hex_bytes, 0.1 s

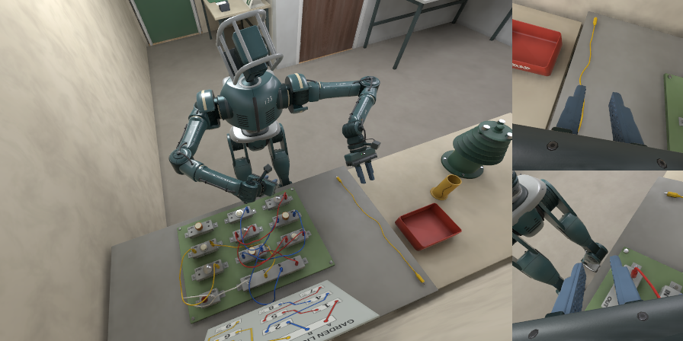R -7 810 543, 37 66 66, 87 -1 -49, 31. L 382 799 519, 27 65 -71, -93 0 -36, 30. Base. Camera 1005, -7 80 59, 100 9 0

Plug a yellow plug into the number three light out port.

800800800800800800B72800800800800800800B9783380D850
